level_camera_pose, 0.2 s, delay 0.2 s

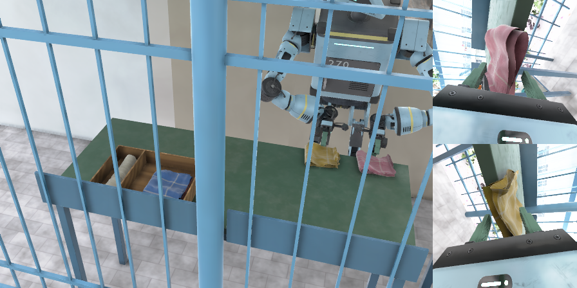R 468 1169 1625, -27 26 -93, -6 -97 -25, 61. L 682 1175 1567, -28 26 -92, 6 96 26, 76. Base. Camera 1170, 0 58 82, 100 0 0
R617792656473526407494403475061 L670794642472526408506596526076 B500500500

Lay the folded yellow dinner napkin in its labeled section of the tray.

L670793641472526408506596526076
